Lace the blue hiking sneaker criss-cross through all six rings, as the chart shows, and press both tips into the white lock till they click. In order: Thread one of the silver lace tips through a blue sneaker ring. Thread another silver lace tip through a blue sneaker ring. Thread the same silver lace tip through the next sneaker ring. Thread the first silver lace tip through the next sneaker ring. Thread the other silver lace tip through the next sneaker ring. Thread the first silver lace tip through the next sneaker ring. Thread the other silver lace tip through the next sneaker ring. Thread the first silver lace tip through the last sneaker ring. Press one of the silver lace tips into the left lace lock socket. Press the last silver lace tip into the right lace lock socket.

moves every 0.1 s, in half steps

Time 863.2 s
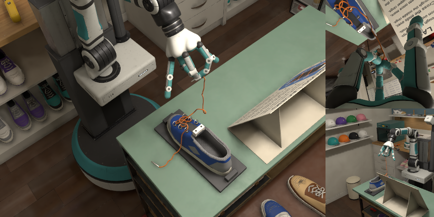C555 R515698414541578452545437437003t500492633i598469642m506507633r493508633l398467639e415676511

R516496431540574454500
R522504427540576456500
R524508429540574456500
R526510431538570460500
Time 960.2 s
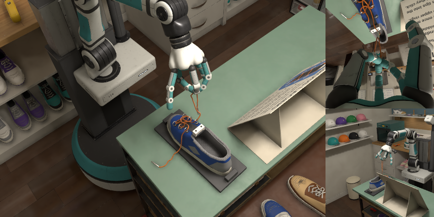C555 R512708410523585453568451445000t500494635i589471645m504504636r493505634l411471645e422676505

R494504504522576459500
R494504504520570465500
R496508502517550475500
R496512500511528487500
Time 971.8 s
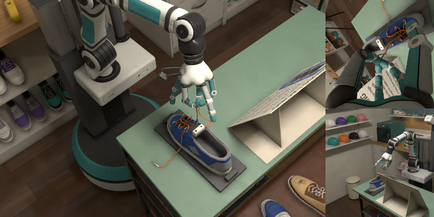C555 R514726411507590458573524564000t500494635i589471645m504504636r493504634l411471645e429677500

hold
hold
hold
hold
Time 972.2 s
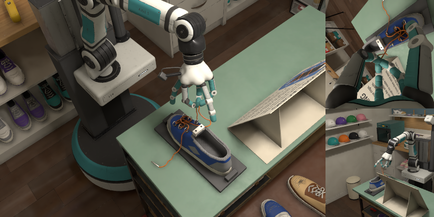C555 R514726411507590458573524564000t500494635i589471645m504504636r493504634l411471645e429677500

hold
hold
hold
hold
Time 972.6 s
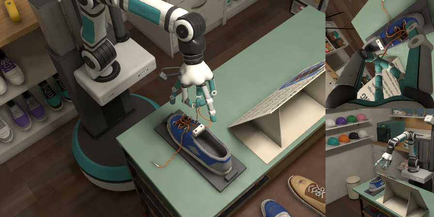C555 R514726411507590458573524564000t500494635i589471645m504504636r493504634l411471645e429677500

hold
hold
hold
hold
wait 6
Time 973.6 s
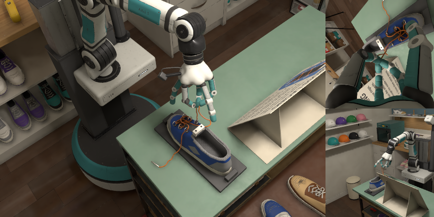C555 R514726411507590458573524564000t500494635i589471645m504504636r493504634l411471645e429677500

hold
hold
hold
hold
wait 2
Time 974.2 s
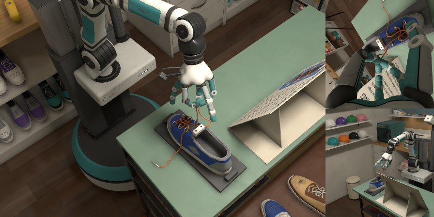C555 R514726411507590458573524564000t500494635i589471645m504504636r493504634l411471645e429677500

hold
hold
hold
hold
hold
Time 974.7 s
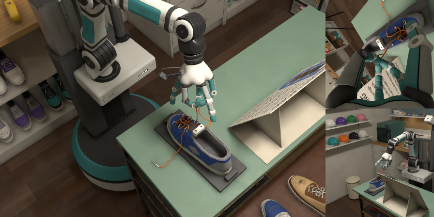C555 R514726411507590458573524564000t500494635i589471645m504504636r493504634l411471645e429677500

hold
hold
hold
hold
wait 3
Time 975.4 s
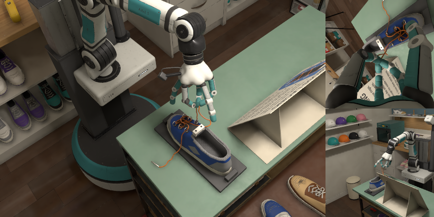C555 R514726411507590458573524564000t500494635i589471645m504504636r493504634l411471645e429677500

hold
hold
hold
R496498498
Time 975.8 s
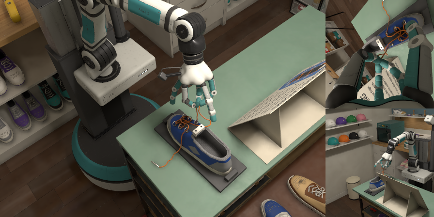C555 R514726411507590458573524564000t500494635i589471645m504504636r493504634l411471645e429677500

R496498496502502498500
R496498494504506496500
R493500490504508494500
R493500488502508494500
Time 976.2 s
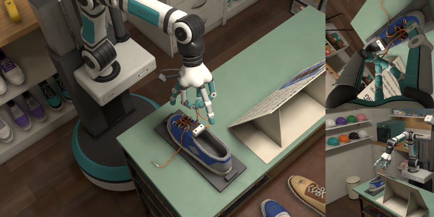C555 R513726409508591459577520561000t500494635i589471645m504504636r493504634l411471645e430677499

R493498490502508494500
R493498490504508494500
R493500490504508494500
R493500488504508496500
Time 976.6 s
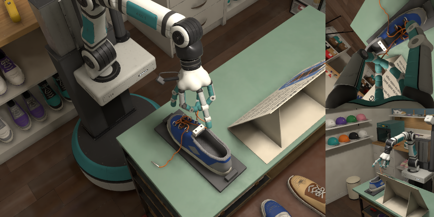C555 R513726407509591461581516557000t500494635i589471645m504504636r493504634l411471645e430678498

R493500490504508496500
R493500490504508494500
R493500490504510492500
R493502490504512492500
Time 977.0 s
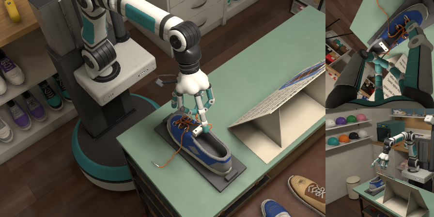C555 R512727405511592463586510551000t500494635i589471645m504504636r493504634l411471645e430678497

R494502492504512494500
R492502492504512494500
R491502490504512494500
R493502490504512494500
